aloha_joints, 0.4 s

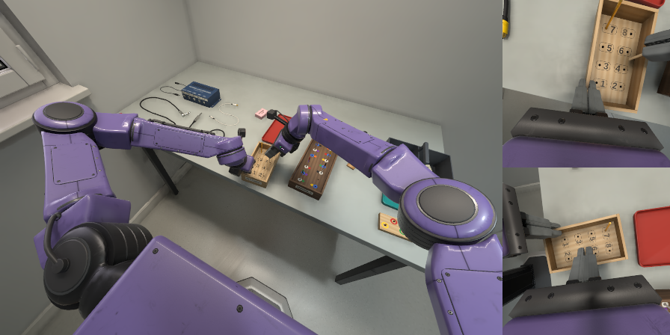R joints 99 -13 64 47 119 66 -65, 553 191 888, -3 47 -88, 100 5 0, 2. L joints 111 67 53 128 40 73 54, 478 257 841, 42 4 -91, 9 -100 0, 5. Torso joints 695. Camera 116 35 1403, 54 29 -79, 47 -88 0
[1.938, 1.163, 0.918, 2.226, 0.695, 1.275, 0.947, 0.06, 1.720, -0.221, 1.117, 0.813, 2.078, 1.144, -1.143, 0.02, 0.695]

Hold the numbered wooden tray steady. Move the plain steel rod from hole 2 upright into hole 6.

[1.935, 1.160, 0.917, 2.223, 0.696, 1.273, 0.947, 0.00, 1.656, -0.293, 1.111, 0.633, 2.072, 1.207, -1.242, 0.00, 0.695]
